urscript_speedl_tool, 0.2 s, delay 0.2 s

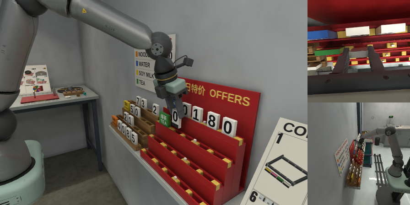R 76 205 578, 28 94 18, 53 0 -85, 35. Base. Camera 408, 0 28 96, 100 0 0

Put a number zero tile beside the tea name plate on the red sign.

speedl(in_tool([0.000, 0.000, 0.000, 0.00, 0.00, 0.00]), a=5)
rq_move(195)
set_base([0.000, 0.000, 0.00])
